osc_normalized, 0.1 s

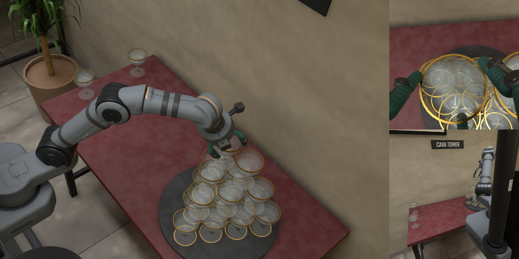R 655 -306 350, 50 6 -86, 55 -79 26, 91. Base. Camera -74 -862 1416, 48 46 -75, 76 -65 8

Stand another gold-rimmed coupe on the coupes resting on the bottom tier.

[0.000, 0.000, 0.000, 0.000, 0.000, 0.000, -0.66, 0.000, 0.000, 0.000]
